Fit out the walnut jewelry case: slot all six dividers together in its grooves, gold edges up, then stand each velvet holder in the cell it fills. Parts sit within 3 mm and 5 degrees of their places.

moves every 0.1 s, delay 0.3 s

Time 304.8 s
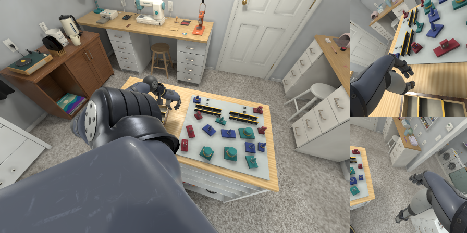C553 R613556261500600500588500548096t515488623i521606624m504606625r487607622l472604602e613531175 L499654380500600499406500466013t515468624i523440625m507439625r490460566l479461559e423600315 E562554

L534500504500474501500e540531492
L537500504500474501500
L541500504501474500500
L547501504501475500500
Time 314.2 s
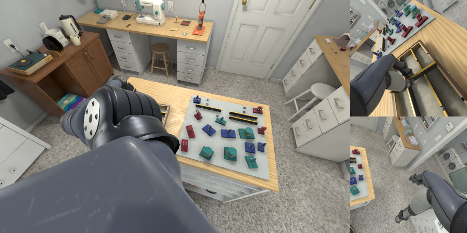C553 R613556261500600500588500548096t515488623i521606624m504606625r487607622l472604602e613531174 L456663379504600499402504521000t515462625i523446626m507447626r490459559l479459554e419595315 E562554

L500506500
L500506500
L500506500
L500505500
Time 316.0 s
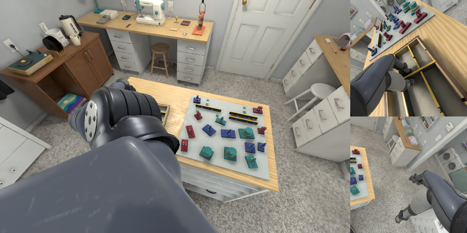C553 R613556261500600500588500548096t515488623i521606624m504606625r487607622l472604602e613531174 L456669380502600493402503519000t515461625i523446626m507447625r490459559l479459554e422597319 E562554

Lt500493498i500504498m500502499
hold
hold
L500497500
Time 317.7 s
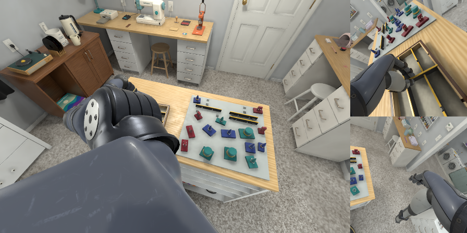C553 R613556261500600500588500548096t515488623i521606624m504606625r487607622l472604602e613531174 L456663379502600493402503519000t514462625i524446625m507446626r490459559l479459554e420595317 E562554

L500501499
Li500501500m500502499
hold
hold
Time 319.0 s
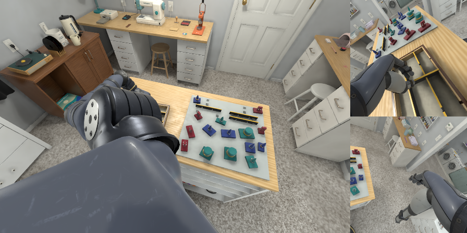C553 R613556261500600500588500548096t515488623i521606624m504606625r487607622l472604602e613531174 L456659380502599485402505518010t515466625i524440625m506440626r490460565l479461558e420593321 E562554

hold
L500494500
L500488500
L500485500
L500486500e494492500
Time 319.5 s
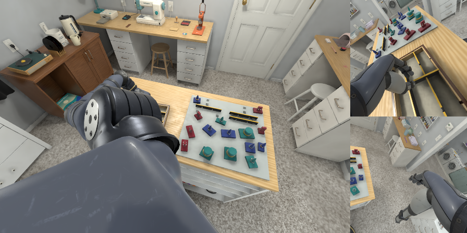C553 R613556261500600500588500548096t515488623i521606624m504606625r487607622l472604602e613531174 L456659380502599485402505518013t515467625i524440626m506439626r490460566l479461559e420593321 E562554

L500492500
hold
hold
L499503499503500500500
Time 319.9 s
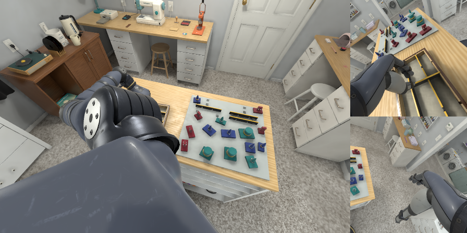C553 R613556261500600500588500548096t515488623i521606624m504606625r487607622l472604602e613531175 L456653380502599485402505518013t515467625i524440626m506439626r490460566l479461559e418590321 E562554

L499507499507500501500
L499511497510501502500
L499513496512501502500
L499511496511501501500
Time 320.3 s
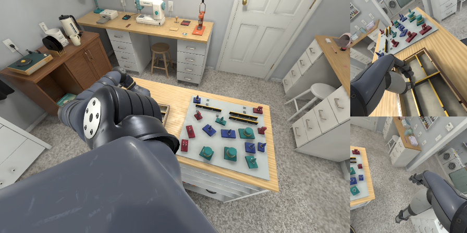C553 R613556261500600500588500548096t515488623i521606624m504606625r487607622l472604602e613531174 L456654380502599488402504518013t515467625i524440626m506439626r490460566l479461559e417590320 E562554

L499507498508501501500
L500504499505500501500
L500502500502500500500
L500500500
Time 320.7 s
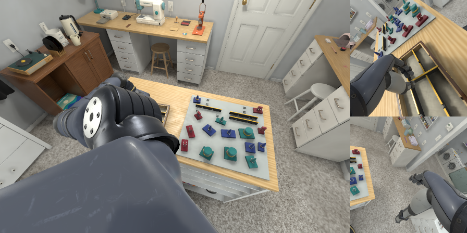C553 R613556261500600500588500548096t515488623i521606624m504606625r487607622l472604602e613531175 L455658379499600504402498520013t515467625i524440626m506439626r490460566l479461559e416593313 E562554

hold
hold
hold
L501506499
L501512499
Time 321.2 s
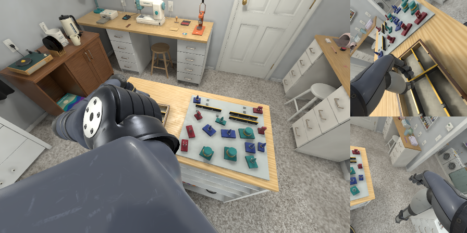C553 R613556261500600500588500548096t515488623i521606624m504606625r487607622l472604602e613531174 L455659379499600507402497520013t515467625i524440626m506439626r490460566l479461559e415593310 E562554

L501513499
L500510500
L500506501
L500502500
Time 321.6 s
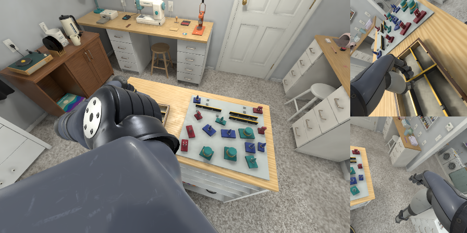C553 R613556261500600500588500548096t515488623i521606624m504606625r487607622l472604602e613531175 L456662379499600507402497520013t515467625i524440626m506439626r490460566l479461559e416594311 E562554

hold
hold
Lt500495500i500505500m500505500
L499499501t500494500m500506500
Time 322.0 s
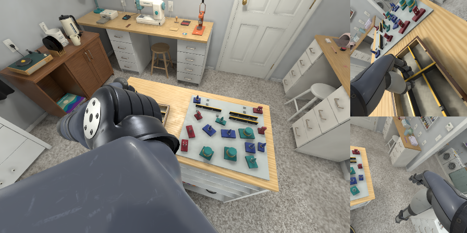C553 R613556261500600500588500548096t515488623i521606624m504606625r487607622l472604602e613531174 L456665379499600507402497520013t515467625i524440626m506439626r490460566l479461559e417595311 E562554

Lt500494500i500506500m500506500
L500500500500500499500t500495500i500506500m500506500
Li500506500m500506500
Lt500495498i499502498m500502498r500500499
Lt501493497i499502498r500500497l500499498
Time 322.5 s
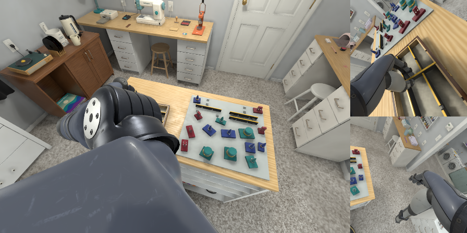C553 R613556261500600500588500548096t515488623i521606624m504606625r487607622l472604602e613531174 L455664379499600507402497520003t515462625i524444626m506444626r490460566l479461559e417595311 E562554

L499500500m499501498l501500497
Lr500500497
Lr500500497l500500498
hold
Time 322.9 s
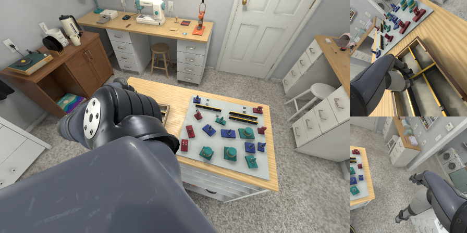C553 R613556261500600500588500548096t515488623i521606624m504606625r487607622l472604602e613531174 L455664379499600507402498520001t515461625i524446626m507446625r490460565l479461559e417596311 E562554

Lt501495499r499499498l500499498
hold
hold
L499492499r500499498l500499499
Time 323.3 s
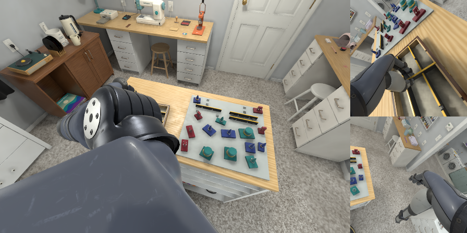C553 R613556261500600500588500548096t515488623i521606624m504606625r487607622l472604602e613531174 L455664379499600507402498520001t515461624i524445626m506445625r491460561l479461556e417596311 E562554

L499484499
L500478500498500500500
L500477501496499500500t500496499i500503499m500503499
L500489502496499499500
L500503502496499499500
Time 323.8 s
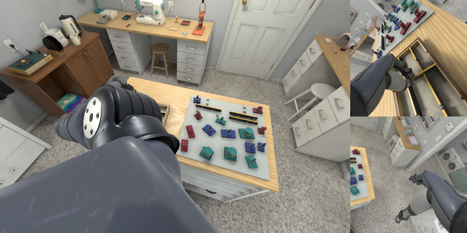C553 R613556261500600500588500548096t515488623i521606624m504606625r487607622l472604602e613531174 L455661379499600507402498520000t516458624i524446625m506446625r490459559l478459554e416594310 E562554

L500506502t500497499
L500502501499500500500
L500500499
Lt500499500
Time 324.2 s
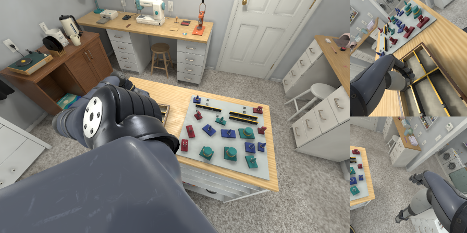C553 R613556261500600500588500548096t515488623i521606624m504606625r487607622l472604602e613531175 L455656380500600501402500519000t516457624i524447625m506448625r490459559l478459554e416592313 E562554

Lr500500501
Ll501500501
L500501501t500498499i499502500
Lr500500501
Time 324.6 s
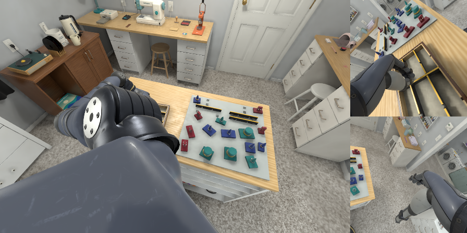C553 R613556261500600500588500548096t515488623i521606624m504606625r487607622l472604602e613531175 L455657380500600500402500519000t516457624i524447625m506448625r490459559l478459554e416593313 E562554

L500501500
hold
hold
hold
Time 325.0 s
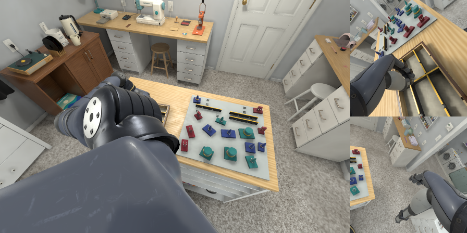C553 R613556261500600500588500548096t515488623i521606624m504606625r487607622l472604602e613531174 L455657380500600500402500519000t515458624i524448625m506448625r490459560l479459555e416593313 E562554

Lt500498499i500501499
Lt500503500i500497500m500496500r500500502l500500502
Lt500508500i501493500m500492500r500502503l500500503
Lt500509501i501492501m500491501r500502504
Li500494500r500501503
Ll500501501
Lr500499501
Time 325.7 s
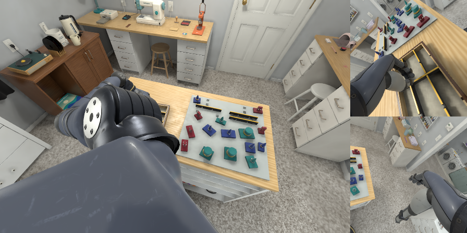C553 R613556261500600500588500548096t515488623i521606624m504606625r487607622l472604602e613531174 L455657380500600500402500519000t515460624i524446625m506445624r490459562l479459556e416593313 E562554

Lr500499501l500501501
hold
Ll500500501
hold
L500496500
L500491500
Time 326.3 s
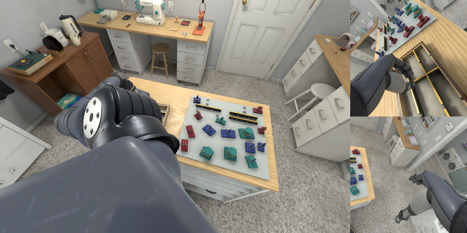C553 R613556261500600500588500548096t515488623i521606624m504606625r487607622l472604602e613531174 L455657380500600500402500519013t515467625i524440625m506439625r490460566l478461559e416593313 E562554

L500487500l501501500
L500485500
L500488500
hold
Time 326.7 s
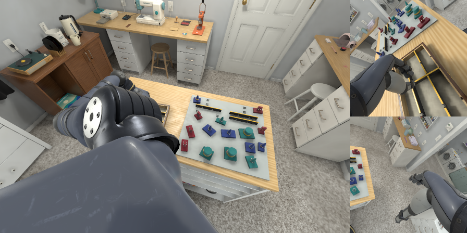C553 R613556261500600500588500548096t515488623i521606624m504606625r487607622l472604602e613531174 L455655380500600500402500519013t515467625i524440625m506439625r490460566l478460559e416592313 E562554

hold
hold
L500509500500500502500
L500518500500500503500
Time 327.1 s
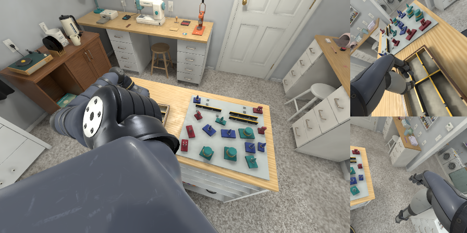C553 R613556261500600500588500548096t515488623i521606624m504606625r487607622l472604602e613531175 L455651380500600500402500519013t515467625i524440625m506439625r490460566l479461559e414591313 E562554

L500522500501500504500e503503503
L500520500501500504500e502502503
L500511500
L501503500
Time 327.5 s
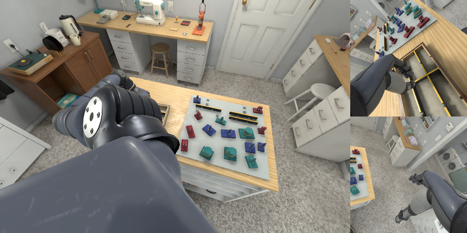C553 R613556261500600500588500548096t515488623i521606624m504606625r487607622l472604602e613531175 L455656380497600500402497519013t515467625i524440625m506439625r490460566l479461559e415592314 E562554

hold
hold
L500506500
L500511499501501500500
L499512499
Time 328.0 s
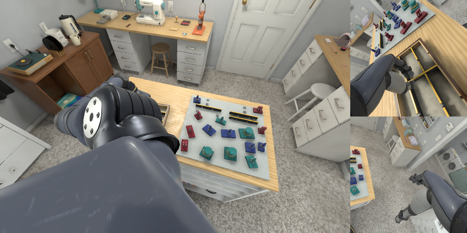C553 R613556261500600500588500548096t515488623i521606624m504606625r487607622l472604602e613531174 L455660380494600501402494519013t515467625i524440625m506439625r490460566l479461559e416592314 E562554

L499510500500500500500
L500506500
hold
hold
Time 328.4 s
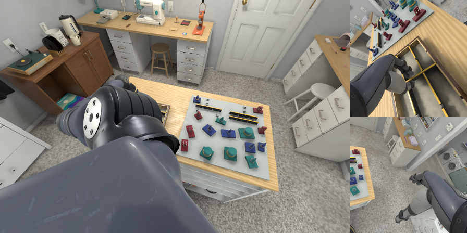C553 R613556261500600500588500548096t515488623i521606624m504606625r487607622l472604602e613531174 L455664380494600502402494519013t515467625i524440625m506439625r490460566l479461559e417593314 E562554

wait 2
L500500500t500494500i500504500m500505500
hold
Li500504500m500505500
Lt500495500i500505500
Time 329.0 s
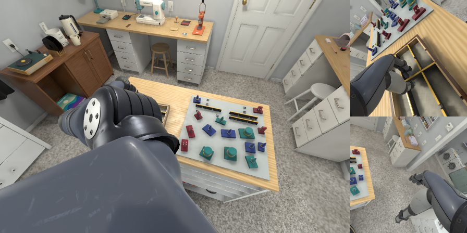C553 R613556261500600500588500548096t515488623i521606624m504606625r487607622l472604602e613531175 L455665380494600501402494519013t515467625i524440625m506439625r490460566l479461559e418594314 E562554

Lt500495500i500499500m500500499
Lt500497499i499501500m500502499
Lt500495497i499502498m500504498r500500497l500499498
Lt500496498i499504499l500500497
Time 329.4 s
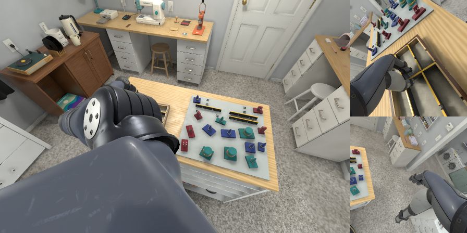C553 R613556261500600500588500548096t515488623i521606624m504606625r487607622l472604602e613531175 L455665380494600501402494519002t515461625i524444626m506443626r490460566l479461559e418594315 E562554

Lt500495499i500505499m500505499
Lt500495499r500500497l500500498
Ll500499498
L499496500i499503499r500500497
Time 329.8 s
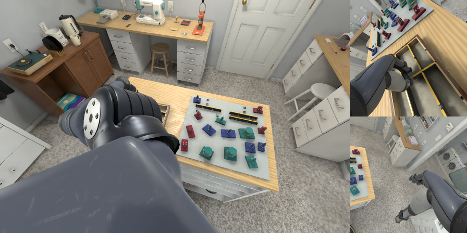C553 R613556261500600500588500548096t515488623i521606624m504606625r487607622l472604602e613531174 L455666380494600501402494519001t515460624i523443625m506444625r490460563l479461557e418594314 E562554

L499489500r500499498l500499498
L500480500
L500473499500500499500
L501479499499500497500
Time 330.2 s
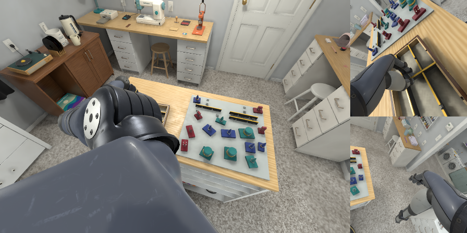C553 R613556261500600500588500548096t515488623i521606624m504606625r487607622l472604602e613531174 L455664380494600501402494519001t515460625i524444626m506444626r490460560l479460555e417594314 E562554

L502495499499500495500
L502504500499500496500
hold
hold
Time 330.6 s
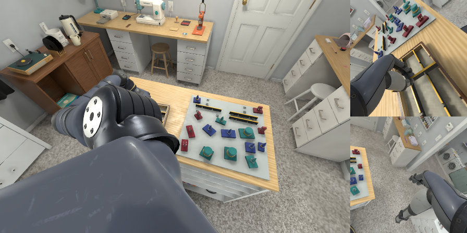C553 R613556261500600500588500548096t515488623i521606624m504606625r487607622l472604602e613531175 L455656380497600501402497519001t515460625i524444626m506445626r490459560l478460554e415591314 E562554

L500500500
hold
L500502499
L499504500501501499500
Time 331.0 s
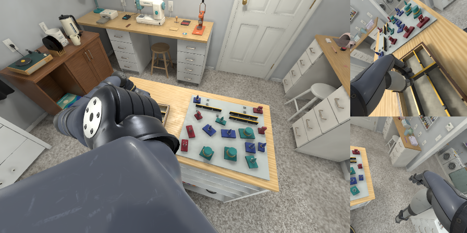C553 R613556261500600500588500548096t515488623i521606624m504606625r487607622l472604602e613530174 L456657379500600500402500519001t515460625i524444626m506445626r490459560l478460554e416592313 E562554

L498504500501502499500
L499503500
hold
hold
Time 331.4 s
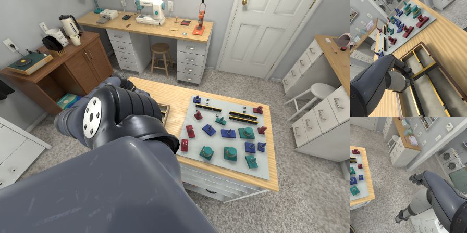C553 R613556261500600500588500548096t515488623i521606624m504606625r487607622l472604602e613531174 L455658380501600501402501520001t515460625i524444626m506445626r490459560l478460554e416593313 E562554

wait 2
L500500500501500500500
L500500500501500499500
L499501500
L500502500
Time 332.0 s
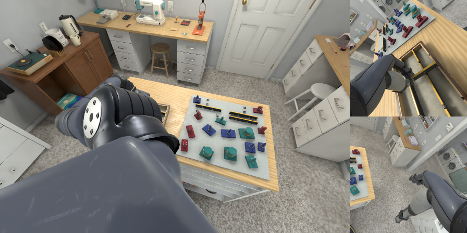C553 R613556261500600500588500548096t515488623i521606624m504606625r487607622l472604602e613531175 L455658380501600501402501521001t515460625i524444626m506445626r490459560l478460554e416593314 E562554

L500502500
L500503500
L500504500
L500504500
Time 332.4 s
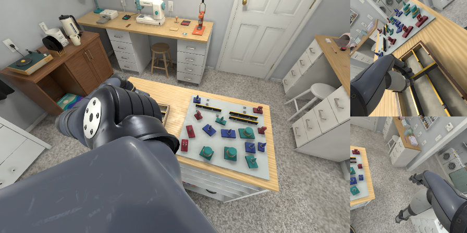C553 R613556261500600500588500548096t515488623i521606624m504606625r487607622l472604602e613531175 L455659380502600502402501521001t515460625i524444626m506445626r490459560l478460554e417593313 E562554

hold
hold
hold
hold
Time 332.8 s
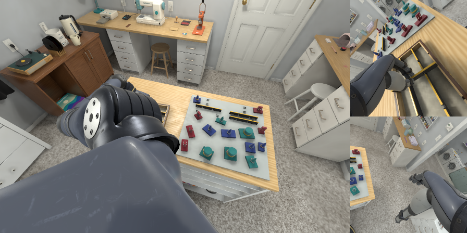C553 R613556261500600500588500548096t515488623i521606624m504606625r487607622l472604602e613531174 L455661380502600502402501521001t515460625i524444626m506445626r490459560l478460554e417594313 E562554

L500500499
L500502499502499500500
L500504499503498500500
L500505499
L500506499
L500506500
L500506500
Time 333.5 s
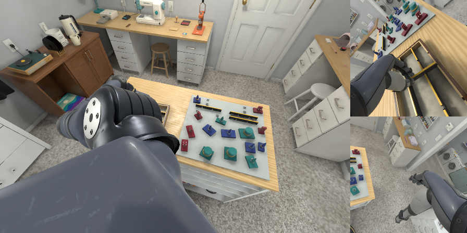C553 R613556261500600500588500548096t515488623i521606624m504606625r487607622l472604602e613531174 L455662379502600504402501520001t515460625i524444626m506445626r490459560l478460554e417595312 E562554

L499506499t502494498i500502499m500504498r499499499
L499506499
L500505499
L500503500
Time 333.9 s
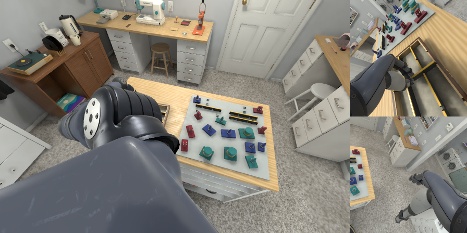C553 R613556261500600500588500548096t515488623i521606624m504606625r487607622l472604602e613531174 L455664379502600505402501519000t515460625i523445625m506445626r490459560l478460554e418596312 E562554

L500501500
hold
hold
hold
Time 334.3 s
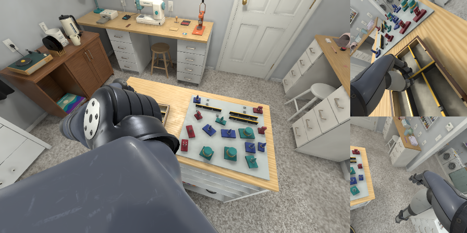C553 R613556261500600500588500548096t515488623i521606624m504606625r487607622l472604602e613531174 L455666379502600505402501519001t515460625i524445625m507445625r490458559l478460554e418596312 E562554

hold
L500501499501500500500
L500502499503500500500
L500502499
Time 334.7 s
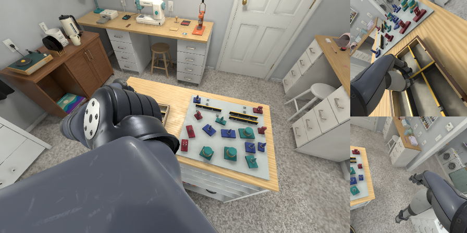C553 R613556261500600500588500548096t515488623i521606624m504606625r487607622l472604602e613531174 L455666379502600505402501519001t516460625i524445625m507445625r490458559l478460554e418596312 E562554

L500502500
hold
hold
L500500500t501495499i500501500m499502499
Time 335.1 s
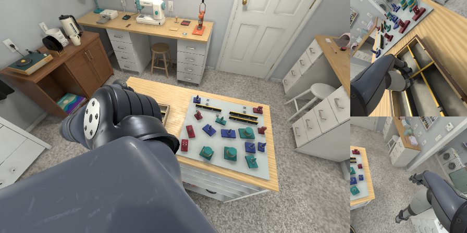C553 R613556261500600500588500548096t515488623i521606624m504606625r487607622l472604602e613531175 L455667379502600507402500519000t516460625i524445625m507445625r490458559l478460554e418597311 E562554

Lt500498500m500501500
L500500500t500501500i500499500m500499500
L500498500t500502500i500498500m500498500
L500491500t500503500i500496500m500497500
L502483501500497500500t500504500i500495500m500496500
L510479500500490500500t500505500i500497500m500496500r500501503l500500502e492494492
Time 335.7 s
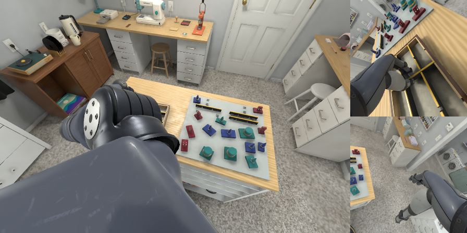C553 R613556261500600500588500548096t515488623i521606624m504606625r487607622l472604602e613531175 L455666379502600507402500519002t515462625i524444625m507444626r490458559l478460554e418597311 E562554

L520480499500482500500r500501504l500500503
L528484499499477500500r500501505l500500503
L532488500499475500500r500502503
L534492500500474500500r500501503l500500502
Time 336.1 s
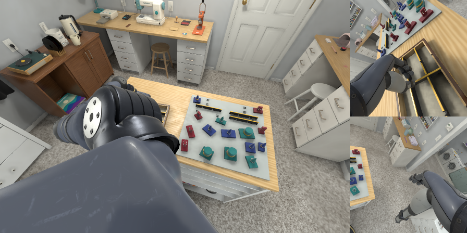C553 R613556261500600500588500548096t515488623i521606624m504606625r487607622l472604602e613531174 L458659379501600507400500509011t515466625i524439625m506440626r490459560l478460555e416595308 E562554

L535495499500474500500r500500502
L535497499500474499500
L536498499500474499500
L539499499499474499500l501501501
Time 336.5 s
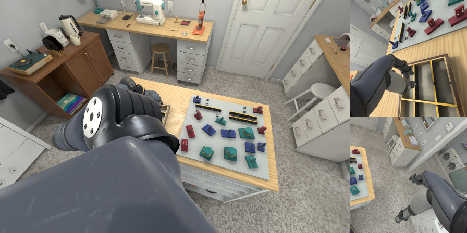C553 R613556261500600500588500548096t515488623i521606624m504606625r487607622l472604602e613531175 L472655379497600506404499472013t515467625i524439625m506439626r490460565l478460558e415597303 E562554

L540500500499474499500
L542500500500474500500e543536494
L544500500500474500500
L547500500500473500500
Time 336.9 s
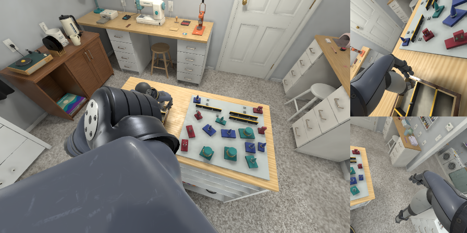C553 R613556261500600500588500548096t515488623i521606624m504606625r487607622l472604602e613531175 L489654379497600504422500437013t515467625i524439625m506439626r490460566l478460559e422605300 E562554

L550500500500474500500
L554499500500475499500
L557500499500476499500e561514509
L559500499500478500500e554506518
